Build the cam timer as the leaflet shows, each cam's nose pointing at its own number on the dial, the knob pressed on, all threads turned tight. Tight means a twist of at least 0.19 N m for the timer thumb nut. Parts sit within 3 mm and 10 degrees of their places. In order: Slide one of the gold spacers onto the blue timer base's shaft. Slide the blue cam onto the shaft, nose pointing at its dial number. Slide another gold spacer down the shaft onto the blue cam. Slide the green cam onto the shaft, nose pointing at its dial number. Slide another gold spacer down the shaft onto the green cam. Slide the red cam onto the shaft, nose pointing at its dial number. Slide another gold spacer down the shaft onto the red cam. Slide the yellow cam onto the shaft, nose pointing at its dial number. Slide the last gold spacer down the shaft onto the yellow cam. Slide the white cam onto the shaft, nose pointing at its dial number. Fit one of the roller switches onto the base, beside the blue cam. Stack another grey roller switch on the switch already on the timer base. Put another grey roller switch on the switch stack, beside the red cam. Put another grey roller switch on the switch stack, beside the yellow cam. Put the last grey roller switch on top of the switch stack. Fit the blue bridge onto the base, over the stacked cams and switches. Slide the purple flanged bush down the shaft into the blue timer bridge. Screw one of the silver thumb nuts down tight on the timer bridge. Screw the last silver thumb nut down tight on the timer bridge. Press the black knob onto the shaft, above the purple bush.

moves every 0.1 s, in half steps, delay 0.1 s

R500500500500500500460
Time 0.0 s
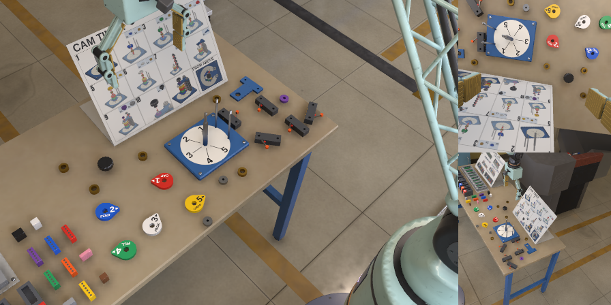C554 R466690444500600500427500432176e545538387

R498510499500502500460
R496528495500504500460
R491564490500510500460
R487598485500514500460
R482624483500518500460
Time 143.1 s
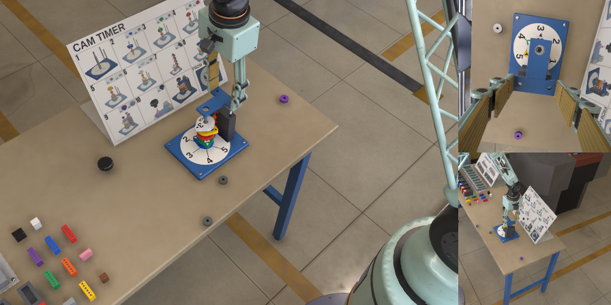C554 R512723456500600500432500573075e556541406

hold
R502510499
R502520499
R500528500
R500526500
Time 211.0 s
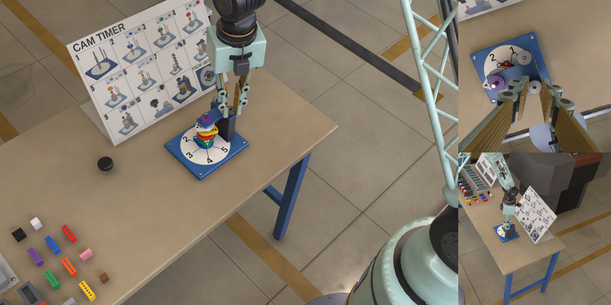C554 R516730451500600500598500520022e554543408

R500504500500584500500
R500504500500584500500
R500502500500586500500
R500502500500586500500
R500502500500584500500
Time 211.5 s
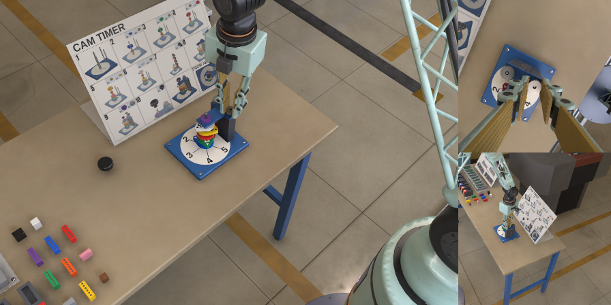C554 R516730451500600500584500446022e554543408

R500502500500584500500
R500502500501584502500
R500502500500584500500
R500502500500584500500
R500502500500584500500
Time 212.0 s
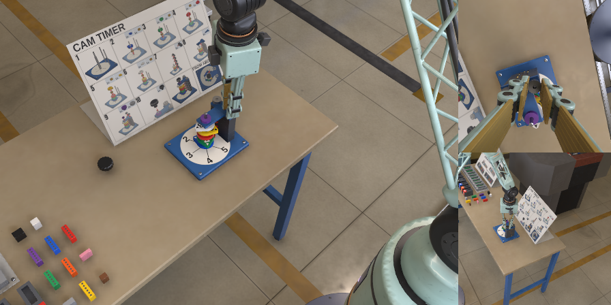C554 R516730451500600500522500402022e554543408

R500502500500582500500
R500502500500582500500
R500502500501584502500
R502502499500584500500
R500502500500584500500
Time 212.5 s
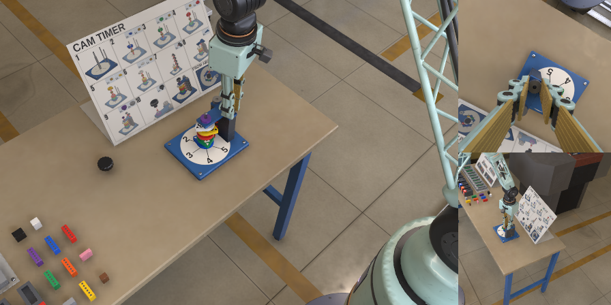C554 R516730451500600500447500415022e554543408

R500502500500584500500
R500502500500582500500
R500502500500582500500
R500502500501584502500
R499502498500584500500
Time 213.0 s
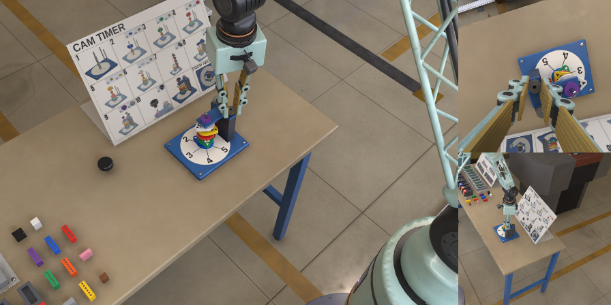C554 R516730451500600500403500476022e554543408

R500502500500584500500
R500502500501584502500
R500502500501584502500
R499502498500582500500
R499502498500582500500
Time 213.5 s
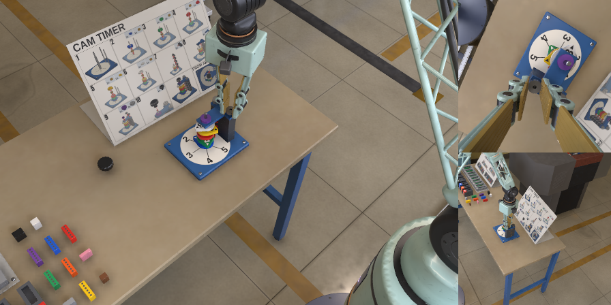C554 R516730451500600500414500551022e554543408

R500502500501584502500
R500502500501584502500
R500502500500584500500
R499502498500582500500
R499502498500582500500
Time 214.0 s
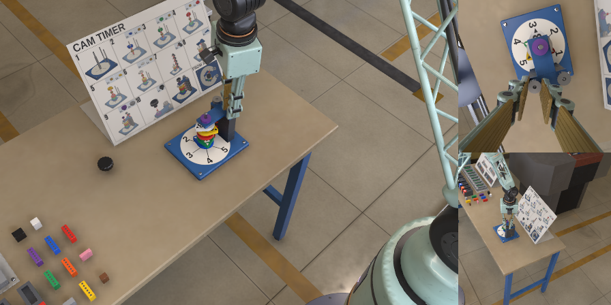C554 R516730451500600500474500596022e554543408

R500502500500584500500
R500502500500584500500
R500502500500584500500
R500502500500578500511
R500502500500550500500
